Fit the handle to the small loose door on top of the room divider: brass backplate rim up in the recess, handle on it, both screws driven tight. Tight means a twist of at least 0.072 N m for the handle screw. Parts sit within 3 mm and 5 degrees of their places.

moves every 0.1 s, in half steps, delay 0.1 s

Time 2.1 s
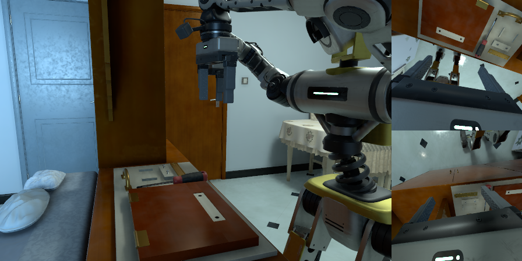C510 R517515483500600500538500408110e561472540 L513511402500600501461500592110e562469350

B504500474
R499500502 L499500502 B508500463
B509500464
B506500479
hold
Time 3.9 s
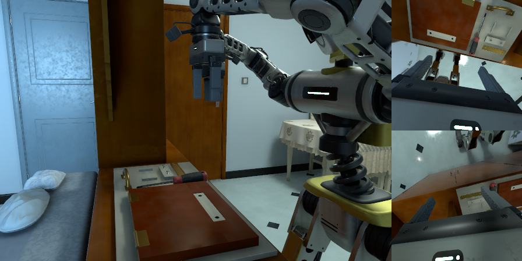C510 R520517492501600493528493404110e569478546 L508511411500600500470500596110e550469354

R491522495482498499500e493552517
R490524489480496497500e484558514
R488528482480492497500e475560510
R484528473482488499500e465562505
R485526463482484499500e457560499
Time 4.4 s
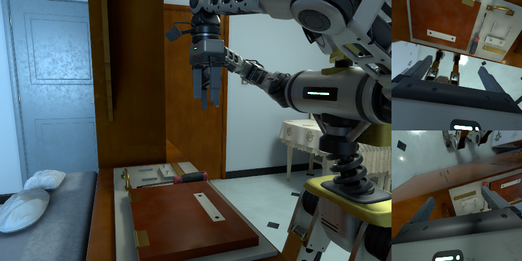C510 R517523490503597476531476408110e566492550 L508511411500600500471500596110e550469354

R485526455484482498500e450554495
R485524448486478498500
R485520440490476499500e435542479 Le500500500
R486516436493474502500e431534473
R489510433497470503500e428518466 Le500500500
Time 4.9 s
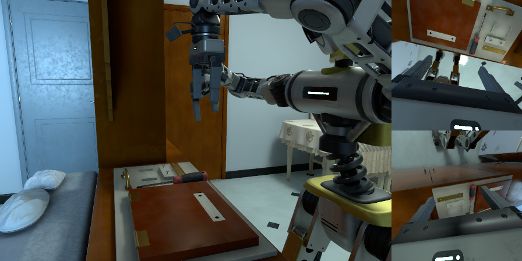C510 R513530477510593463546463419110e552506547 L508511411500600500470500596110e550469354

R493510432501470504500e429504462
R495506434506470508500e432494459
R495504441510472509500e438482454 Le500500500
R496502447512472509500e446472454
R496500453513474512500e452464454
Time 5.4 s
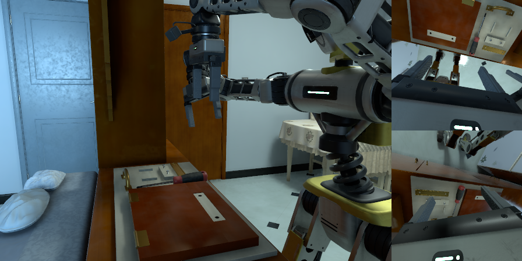C510 R511532460515594470569468435110e533507536 L508511411500600500470500596110e550469354

R498498460515478512500e460458456
R498498468517480513500e466460458
R496498476517482513500e473460462
R495498480515486512500e480460466
R493498486515488512500e485462469
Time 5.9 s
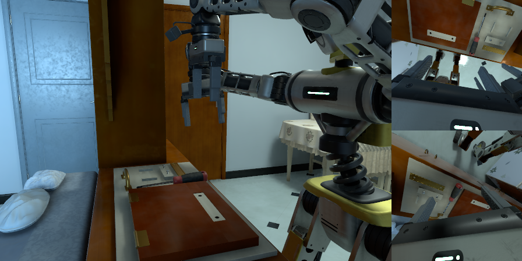C510 R510532450509599488584486447110e522496524 L508511411500600500471500596110e550469354

R494498490514490510500e490466475
R495498495511494507500e495472480
R497498497507496506500
R499498498
R499498498502498501500
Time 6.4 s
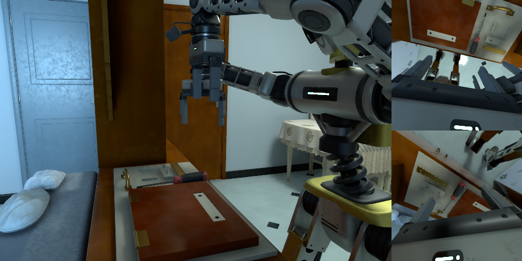C510 R509531447501600499588499453110e520488518 L508511411500600500470500596110e550469354

hold
hold
hold
R497506505500514500460 L509500488
R492514508500528500460 L520500470
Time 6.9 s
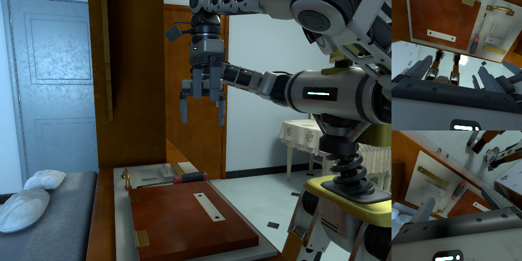C510 R508531447500600500589500454110e519488517 L508511411500600500470500596110e550469354

R487524511500548500460e507504514 L532500451
R484532514500564500463e507508514 L542500437
R480536520499574502500e508510515 L551500427
R478538521500578500500e508512517 L555500419
R478538521500578500500e507510512 L557498418
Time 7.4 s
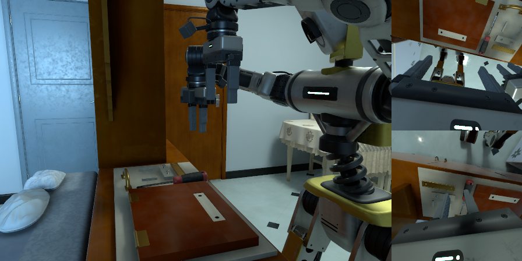C510 R505538450500600500558500418034e521490520 L518511398500600501471499596110e557469338

R478540519500580500500 L557498418
R478538519500580500500 L557500418
R478538521500580500500 L555500417
R478540521500580500500 L556500416e572520439
R478538519501580502500 L555498417e577520444
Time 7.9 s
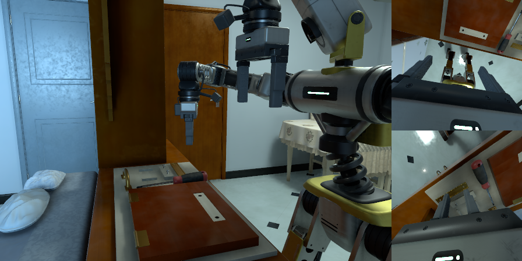C510 R498549456500600500487500401034e523494524 L533511375499600501470499596110e573473318

R478538519501580502500 L555498419e576526448
R478538521500580500500 L551500425e572530455
R476540520498578499500 L541500439
R478538519500574500500 L531500454
R483528516500562500500 L520500470
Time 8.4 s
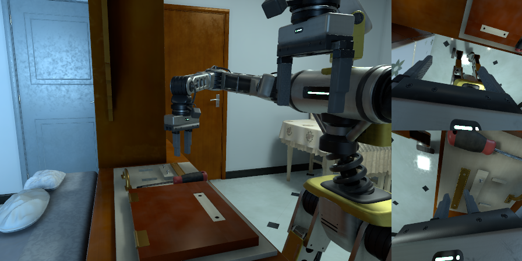C510 R492559461500600500423500436034e524498526 L547511355499600501470499596110e593480305

R489520511500544500500 L514500479
R492514508499530502500 L507500489
R495510505500520500500
R498506501500510500500
Re499494498
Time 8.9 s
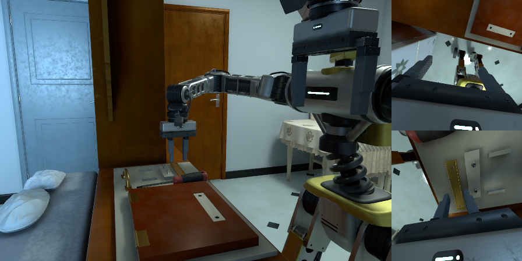C510 R489565464500600500404500471034e524500527 L551511350500600500470500596110e598483302

hold
hold
L500500500
hold
hold
R502514501
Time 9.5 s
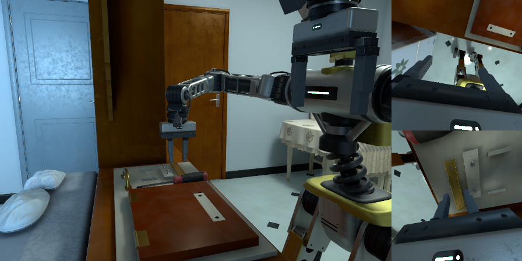C510 R489565464500600500404500472034e524499527 L551511350500600500470500596110e598483302

R502530499
R502534499
R500526500500502500500
R500520500
R498514499
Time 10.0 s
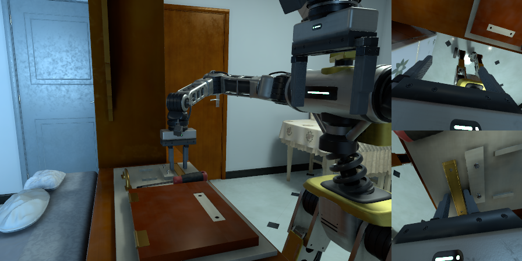C510 R490572464500600500404500473034e523501526 L551511350500600500470500596110e598483302

hold
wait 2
R500500500
R500496500
hold
R500496500
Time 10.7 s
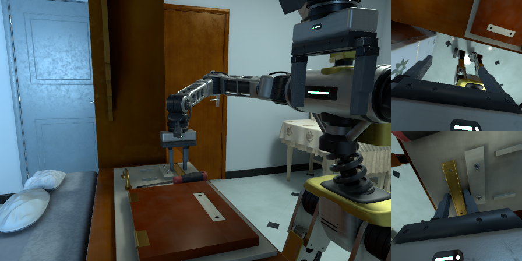C510 R489572464500600500404500473034e523502526 L551511350500600500470500596110e598483302

R500498500500500500466
hold
hold
hold
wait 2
R500478500
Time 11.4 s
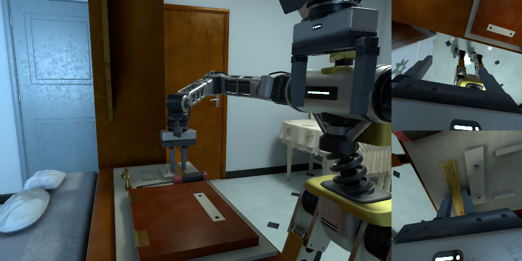C510 R489572464500600500404500473025e523502526 L551511350500600500470500596110e598483302

R501456496
R506444477
R512446454
R515458429e468470450
R516476411
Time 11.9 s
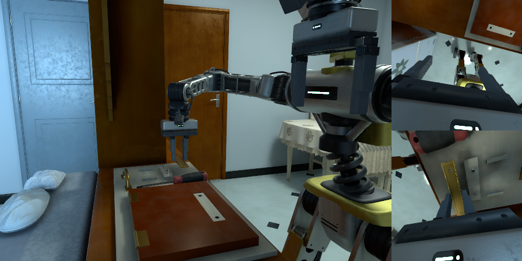C510 R491561459500600500404500473025e522498524 L551511350500600500470500596110e598483303

R515490398
R516498393500498500500
R517500391
R517500391
R517498391e477492401
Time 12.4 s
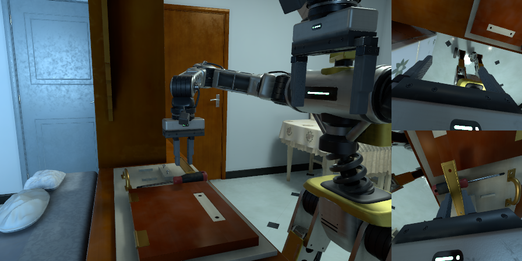C510 R495558432500600501404500472025e510494502 L551511350500600500470500596110e597483303

R517500391e484492396
R516502393
R515506396
R514510410
R512514423
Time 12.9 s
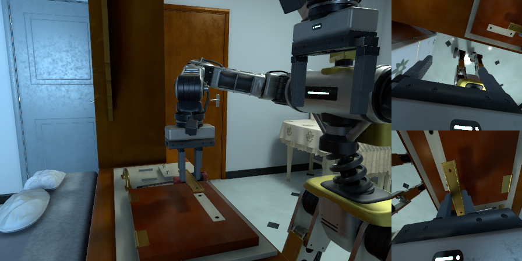C510 R500559403500600501404500472025e507494474 L551511350500600500470500596110e597483303

R508516438
R507514452
R503508474
R500502492
hold
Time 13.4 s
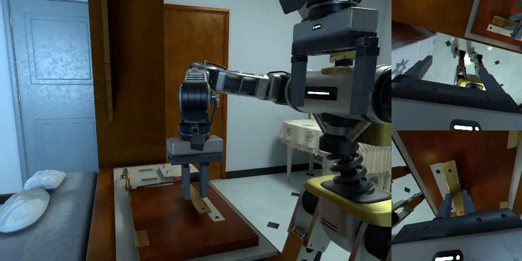C510 R502563388500600500404500472025e509497459 L551511350500600500470500596110e597483303

R499500502500498500500
hold
hold
hold
R518502503497500503500
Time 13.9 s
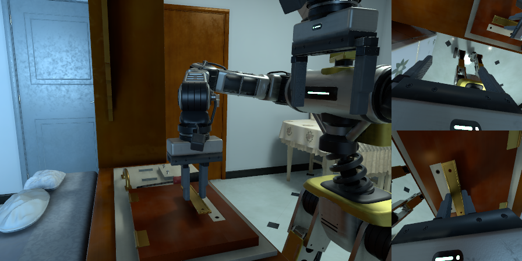C510 R502563388500600500404500471025e509497459 L551511350500600500470500596110e598483303

R531506506494500509500
R533510507494500509500
R527514507495500505500
R515516504
R504514501499500502500
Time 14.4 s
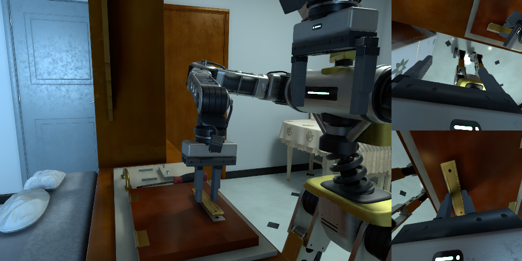C510 R509565389495600495404494471025e508496462 L551511350500600500470500596110e598483303

R499508504
R498502506
R498502506502500501500
R499502504506500502500
R503502505
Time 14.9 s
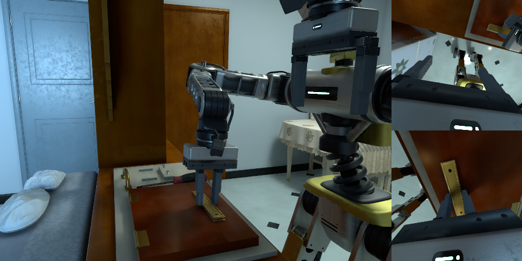C510 R509567390494600496405493471025e508497463 L551511350500600500470500596110e598483303

R505502505502500499500
R505502503504500493500
R501502502506502487500
R500502500503500488500
R498500499
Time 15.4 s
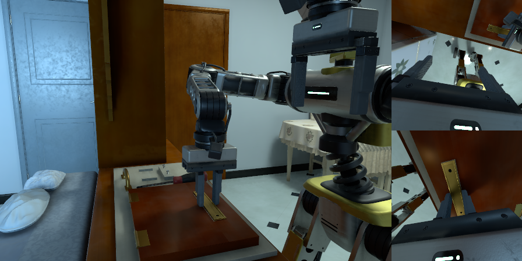C510 R510568390500600500404499471025e508498461 L551511350500600500470500596110e598483303

hold
hold
hold
R500500500499500502513
hold
hold
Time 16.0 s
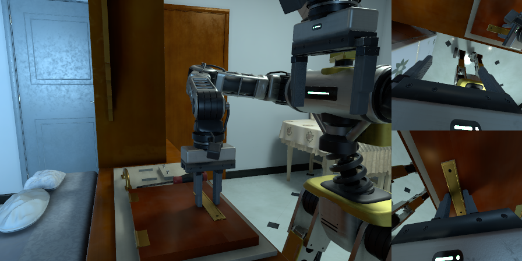C510 R510568390500600500404500471038e508499461 L551511350500600500470500596110e598483303

hold
R500488500
R500464500
R493446504502500501494
R479438515
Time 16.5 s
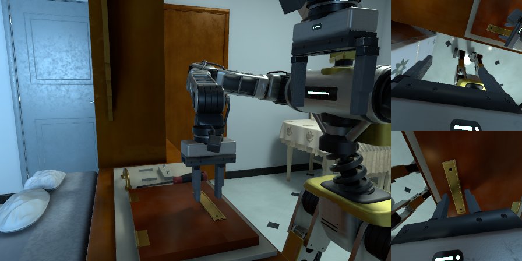C510 R509563390500600500404499471038e508497461 L551511350500600500470500596110e598483303

R458452534504498499500
R434478555504498499500
R420498568506498502500e495492548
R414504572508498502500e496500547
R415504570508496502500e497504541
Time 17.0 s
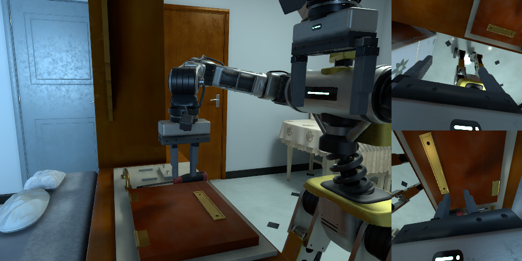C510 R494555403499600504405500470032e507492470 L551511350500600500470500596110e598483303

R415506570506496502500
R412506572505498503500
R414506572507498504500
R415506570507498504500
R415506568506498502500
